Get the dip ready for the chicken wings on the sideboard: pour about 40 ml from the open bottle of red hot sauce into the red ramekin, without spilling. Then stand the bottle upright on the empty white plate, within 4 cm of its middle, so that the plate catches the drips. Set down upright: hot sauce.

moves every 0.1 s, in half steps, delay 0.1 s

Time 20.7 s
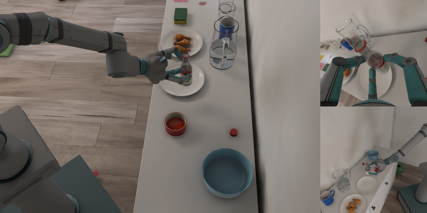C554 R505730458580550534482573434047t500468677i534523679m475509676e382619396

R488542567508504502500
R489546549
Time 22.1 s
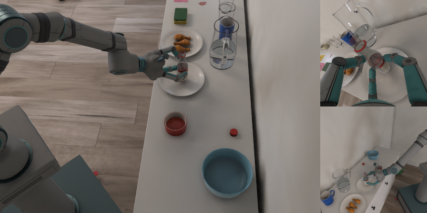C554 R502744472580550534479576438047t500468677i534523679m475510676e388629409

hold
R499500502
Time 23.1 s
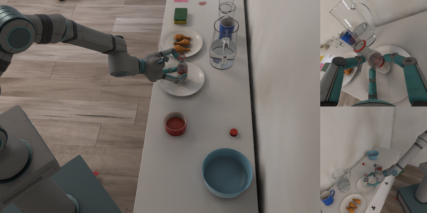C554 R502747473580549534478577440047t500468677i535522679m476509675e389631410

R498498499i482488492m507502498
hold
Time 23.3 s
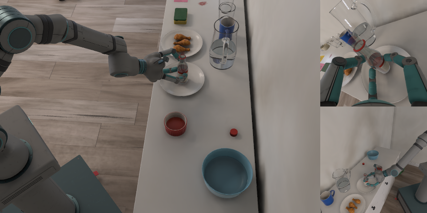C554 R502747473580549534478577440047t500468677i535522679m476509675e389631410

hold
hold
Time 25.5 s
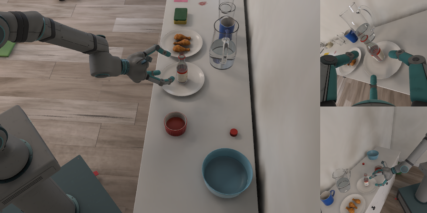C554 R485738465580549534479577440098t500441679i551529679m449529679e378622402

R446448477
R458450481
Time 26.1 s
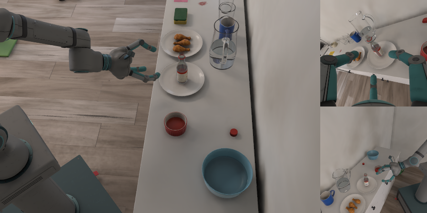C554 R473726461580549534479577440098t500441679i551529679m449529679e364612390

hold
hold
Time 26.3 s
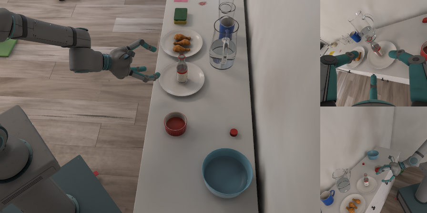C554 R473726461580549534479577439098t500441679i551529679m449529679e364612390

hold
hold
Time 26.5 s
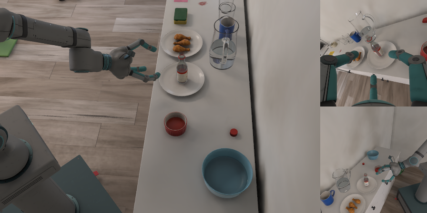C554 R473726461580549534479577439098t500441679i551529679m449529679e364612390

hold
hold
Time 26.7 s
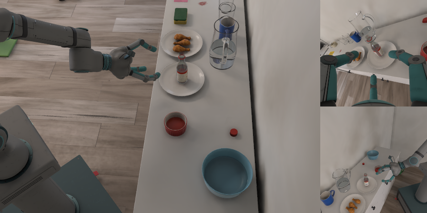C554 R473726461580549534478577439098t500441679i551529679m449529679e364612390

hold
hold
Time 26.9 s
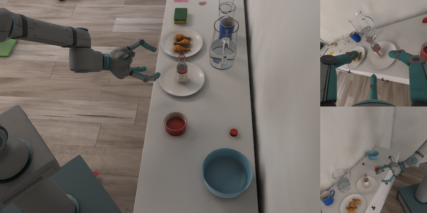C554 R473726461580549534478577439098t500441679i551529679m449529679e364612390

hold
hold
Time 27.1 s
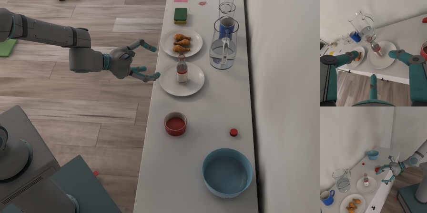C554 R473726461580549534478577439098t500441679i551529679m449529679e364612390

hold
hold
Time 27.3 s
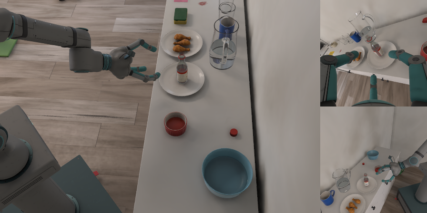C554 R473726461580549534478577439098t500441679i551529679m449529679e364612390

hold
hold
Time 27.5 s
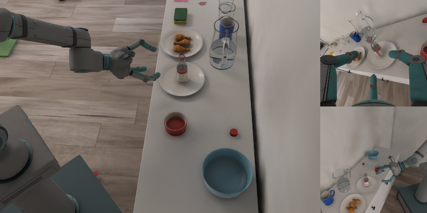C554 R473726461580549534478577439098t500441679i551529679m449529679e364612390

done
